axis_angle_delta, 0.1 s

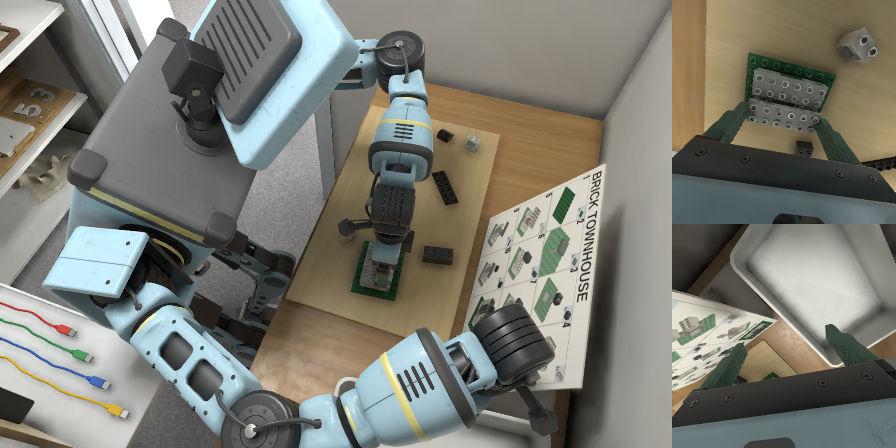R 620 -268 213, -1 -1 -100, -52 -85 1, 110. L 446 -2 63, 0 0 -100, 2 100 0, 95. Base. Camera 490 -487 986, -16 51 -85, 97 23 -4

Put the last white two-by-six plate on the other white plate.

left position: -0.1 -0.1 -0.7; gripper: 8.5
base: 0.0 0.0 0.0
